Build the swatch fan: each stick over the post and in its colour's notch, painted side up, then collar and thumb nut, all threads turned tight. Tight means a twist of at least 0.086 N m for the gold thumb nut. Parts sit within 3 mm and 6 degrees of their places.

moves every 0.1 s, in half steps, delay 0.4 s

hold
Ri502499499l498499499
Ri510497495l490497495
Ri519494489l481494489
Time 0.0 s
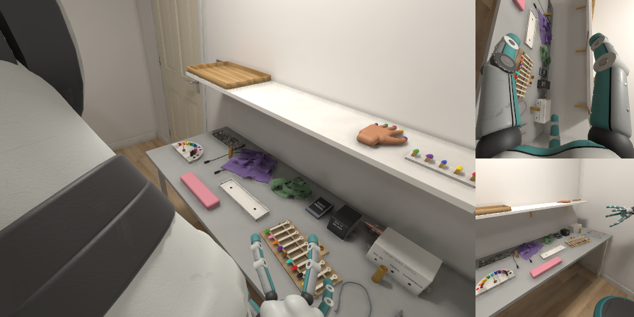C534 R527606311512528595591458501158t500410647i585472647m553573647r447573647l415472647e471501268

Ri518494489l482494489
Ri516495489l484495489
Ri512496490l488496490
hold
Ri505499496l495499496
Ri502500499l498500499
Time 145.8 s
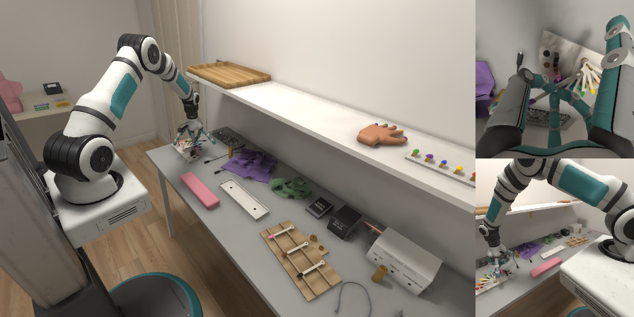C534 R445660526500600503487497599006t500489633i604466636m507509634r493509633l393465634e424540445

R500498500
hold
hold
hold
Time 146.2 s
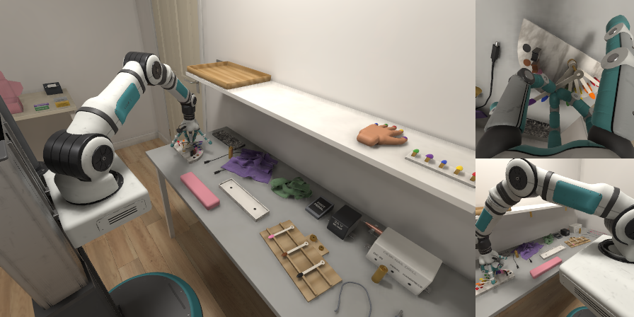C534 R441666532499600499479501598006t500489633i604466636m507509634r493509633l393465634e423547449

hold
R503496493
hold
hold
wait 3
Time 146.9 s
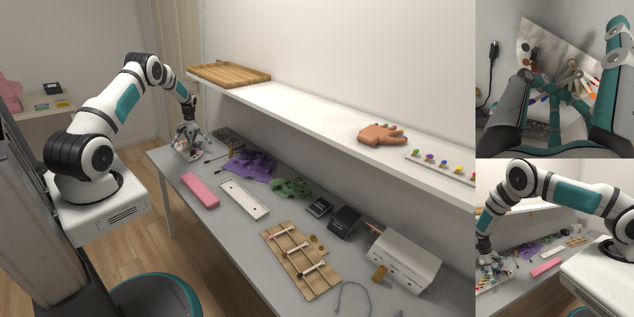C534 R441666531499600500480500598006t500489633i604466636m507509634r493509633l393465634e424546448

hold
R499500498
R499502498
R501502497
R501502497
R501502497
hold
R501500497
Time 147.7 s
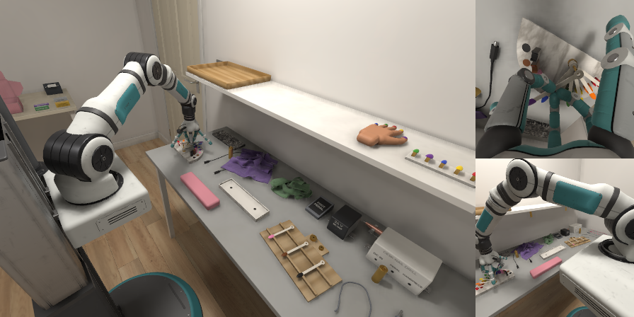C534 R441666532499600500480500598006t500489633i604466636m507509634r493509633l393465634e424547449

R500500496
hold
R499498498
hold
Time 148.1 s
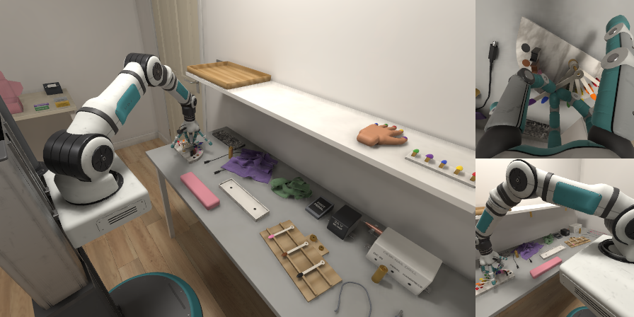C534 R441667532499600500480500598006t500489633i604466636m507509634r493509633l393465634e424547449

hold
hold
hold
hold
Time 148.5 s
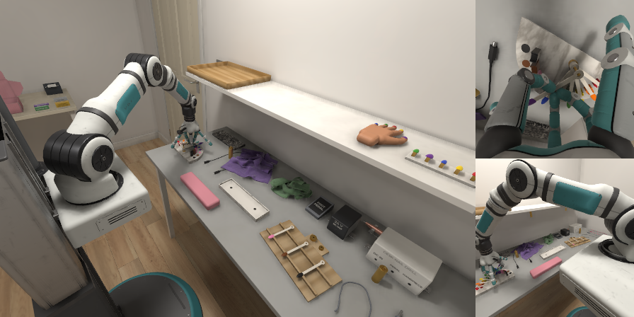C534 R441667532499600500480500598006t500489633i604466636m507509634r493509633l393465634e424547449

R500508496503500501500
R500520496
R501524497
R502522499
R501512497
hold
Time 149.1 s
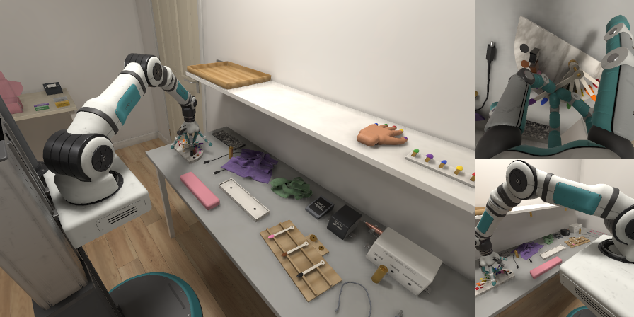C534 R441670531499600501480499598006t500489633i604466636m507509634r493509633l393465634e424548449

hold
Rm499499499r501499499
Rt500501500
Rt500499500m500501500r500501500
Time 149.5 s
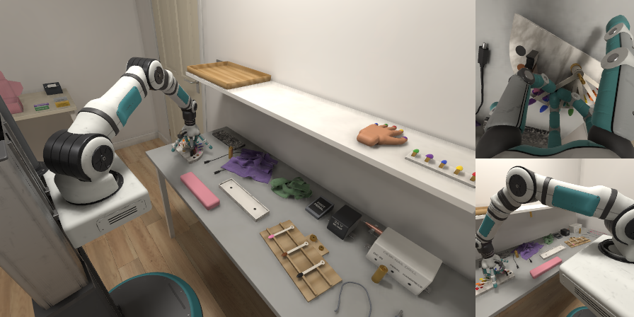C534 R441673532499600501480499598006t500489633i604466636m507509634r493509633l393465634e424550450

hold
Rt500498500m501501500r499501500
Rt500496500i504499497m502503500r498503500l498499498
Rt500497499i506498495m502503499r498503499l496499497
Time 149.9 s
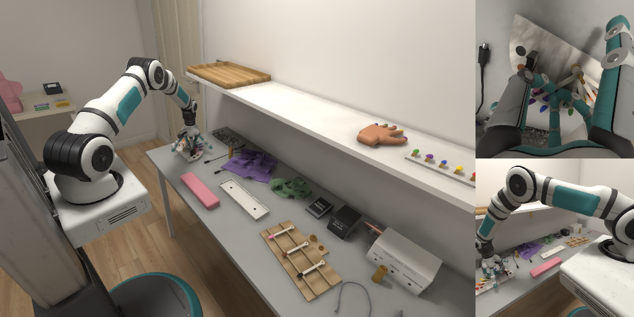C534 R441673532499600501480499598007t500489634i604466636m507509634r493509633l393465634e424550450

Ri507498494m501502499r499502499l496499496
Ri505498495l496499496
Ri504499497l497499497
hold
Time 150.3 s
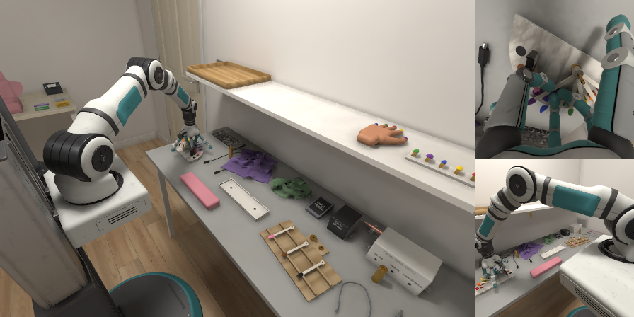C534 R441673532499600501480499598013t500486633i607465634m508511633r491511633l392465634e424550450

hold
R505480492503502501500
R513460482503506501500
R527446461508514497500
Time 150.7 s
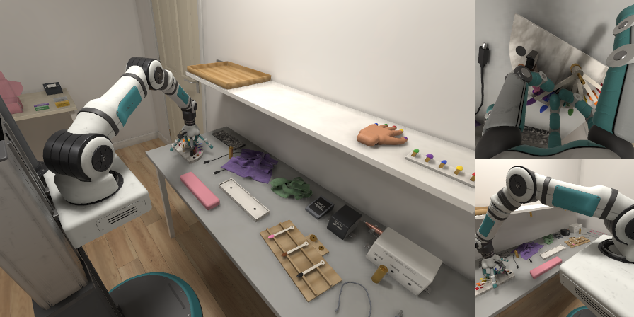C534 R441673532499600501480499598014t500485632i613463629m509512633r491512632l388464630e424550450

R541444442514524496500
R552440429521530496500
R556440421526536495500
R559446417527540494500
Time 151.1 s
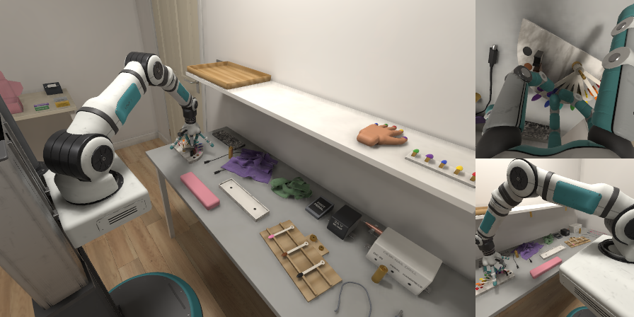C534 R444667528500600504485496599014t500485632i613463629m509512633r491512632l388463629e425542446

R559454417526542495500
R562462415521544499500
R564468414514546500500
R565478413508550505500
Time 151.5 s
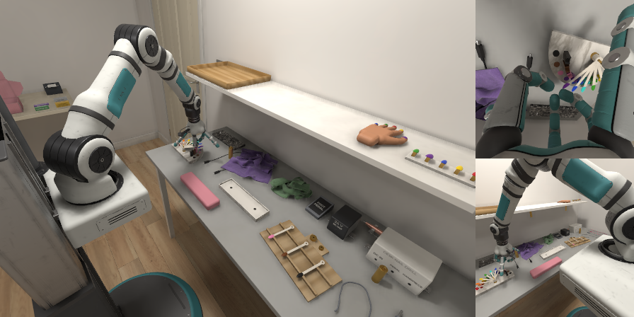C534 R455656515505598519507481598014t500485632i613464629m509512633r491512632l388463629e428526435

R568484414505552508500
R570492412504552509500
R569496411504554509500
R567498412504556509500
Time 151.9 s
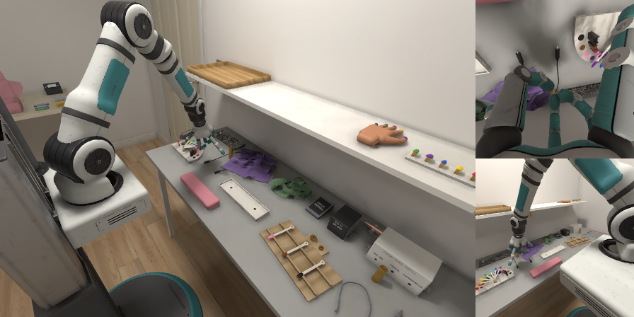C534 R470648495515594529543467584014t500485632i613464629m509512633r491512632l388463629e431511417

R566498410505556508500
R569498411505556508500
R569498411505556508500
R569498411507558507500
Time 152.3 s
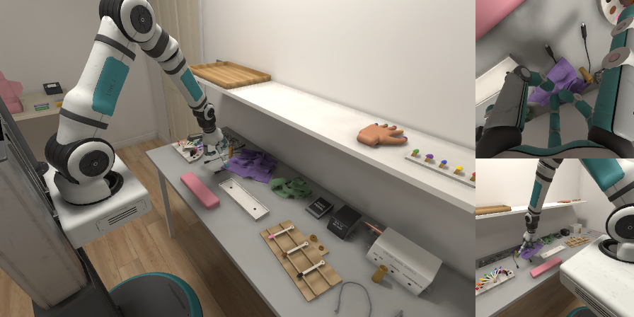C534 R485647476519595526575469559014t500485632i613464629m509512633r491512632l388463629e436507409

R567498412507558507500
R567498412509556506500
R569498411508556505500
R569500411508556505500
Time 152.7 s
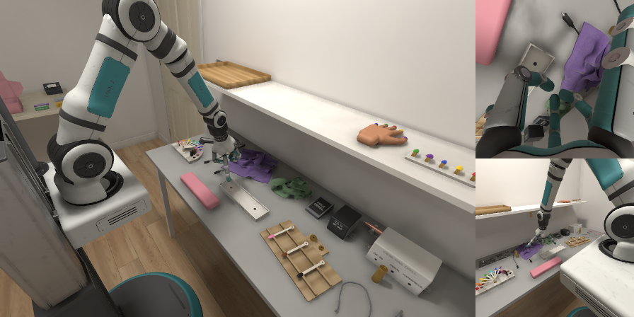C534 R500647457523595521594473520014t500485632i613464629m509512633r491512632l388463629e441506401

R569502411508554505500
R568506414508552505500
R568512414506550506500
R566522415502548511500
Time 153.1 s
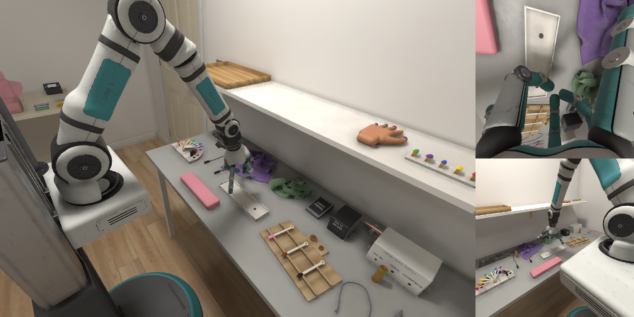C534 R515647438526595517595478478014t500485632i613464629m509512633r491512632l388463629e447506394

R565528416500546514500
R564536418497544521500
R563544421496542527500
R562552422494538528500
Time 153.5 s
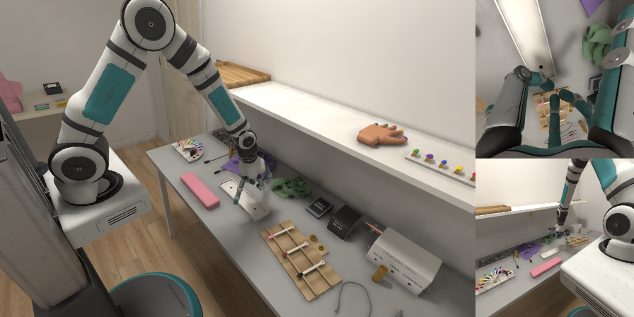C534 R530650420526596511581485443014t500485632i613464629m509512633r491512632l388463629e456509389

R558554427495534525500
R549552435496528519500
R540548448498522511500
R523542469498514504500
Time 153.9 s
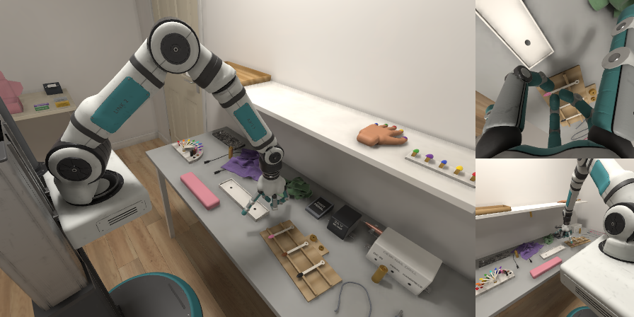C534 R544660402510599503561496421014t500485632i613464629m509512633r491512632l388463629e471522384

R507532488500506500500
R499516498
hold
hold
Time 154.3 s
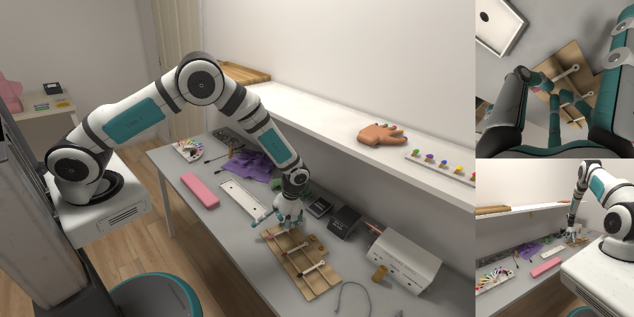C534 R552671391499600500547500412014t500485632i613464629m509512633r491512632l388463629e482535380

hold
hold
R498498501
R497498502
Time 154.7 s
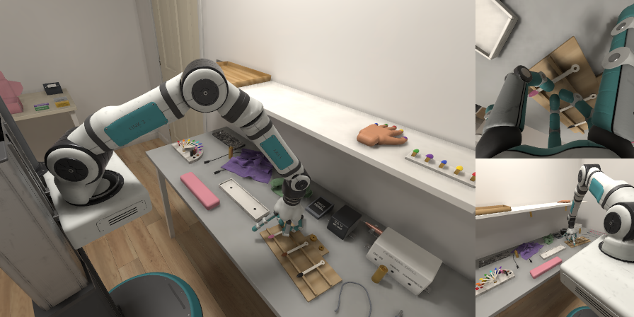C534 R552673391500600500546500411014t500485632i613464629m509512633r491512632l388463629e483537380

hold
hold
hold
hold
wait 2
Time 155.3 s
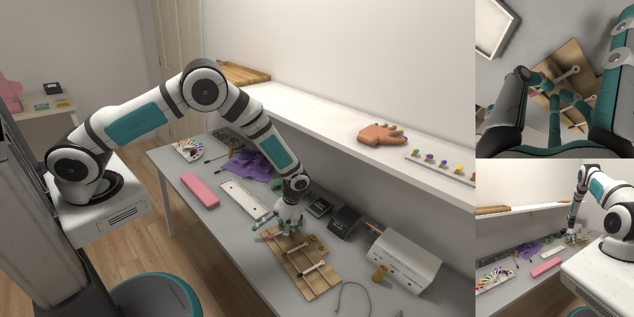C534 R552673391500600500546500411014t500485632i613464629m509512633r491512632l388463629e482537380

R497510499
R499524498500502500500
R499528498
R497522499
R497512499
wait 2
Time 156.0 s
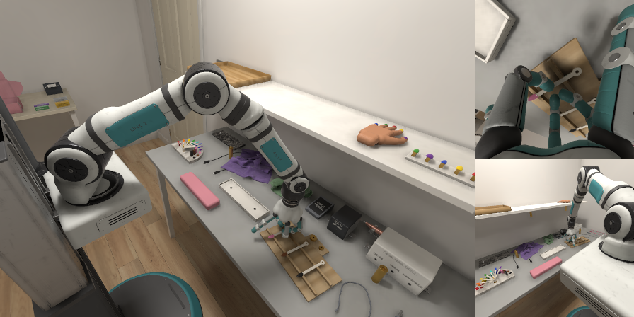C534 R552677391500600500546500411014t500485632i613464629m509512633r491512632l388463629e484540380

hold
Rt500503500m498497500r502497500
Rt500505500m497496500r503496500
Rm497496500
Rt500505500m497496500r503496500
Rt500501500m499499500r501500500
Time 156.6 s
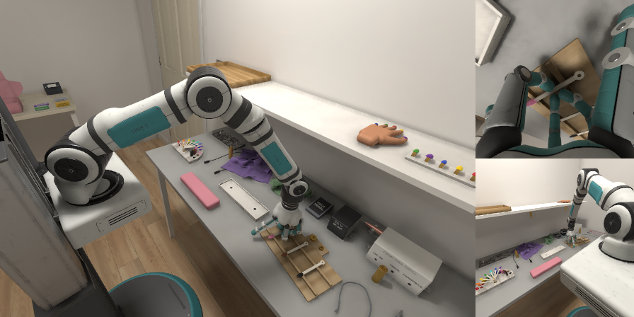C534 R552679391500600500546500411013t500486632i613464629m509512633r491512632l388463629e485541380

Rt500502498i499500501m499498498r501499498l502501502
R497496499i497501502l505502504
R497488499t500503498i496501503m498497498r502497498l506502505
R499482498i497501503l506502505
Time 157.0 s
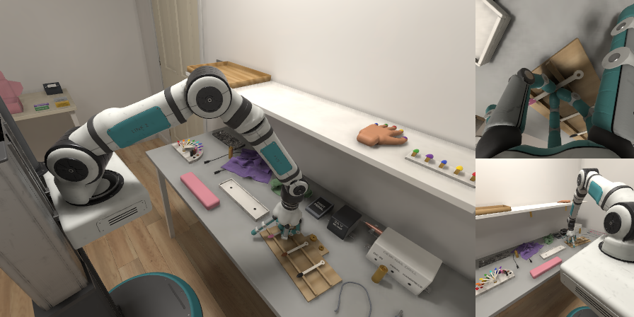C534 R552679391500600500546500411006t500489634i613464629m507509634r493509634l388463629e485541380

R497480499i495502504
R497480499i495502504l503501502
R498478501i497501502
R498482501i498500502l501500501
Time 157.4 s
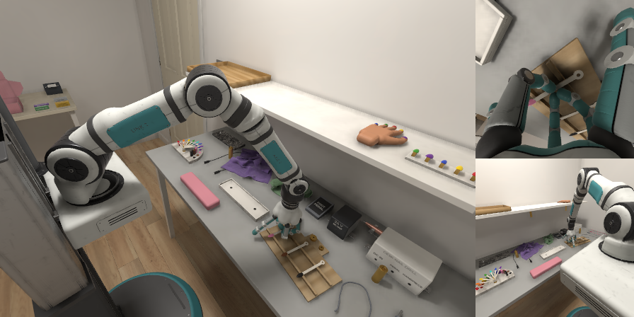C534 R552678391500600500546500411006t500489633i609465632m507509634r493509633l392465633e484540380

hold
hold
R499498498t500504497i502500499
hold
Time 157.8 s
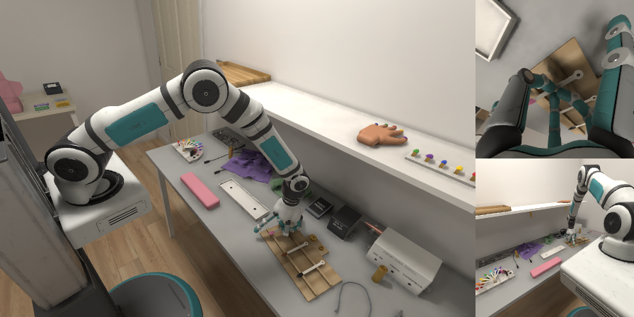C534 R552673391500600500546500411006t500489634i605466636m507509634r493509634l396466636e483537380

hold
R493480504499498498500
R487460513501494497500
R469444534502486492500
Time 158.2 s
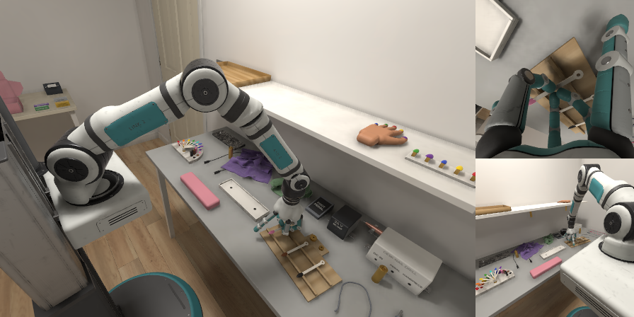C534 R552673391500600500546500411006t500489634i605466636m507509634r493509634l396466636e482537380

R452442555501478487500
R440440569503470479500
R435442573504466473500
R432446575506462472500
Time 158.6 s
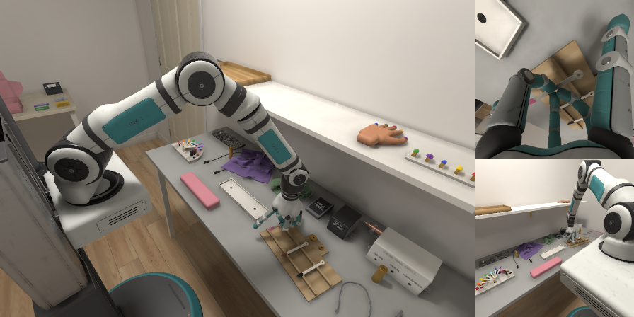C534 R549666395503600501550499413006t500489634i605466636m507509634r493509634l396466637e478530381

R431454578505460475500
R430462580501458480500
R430470583500456486500
R431480585497452492500
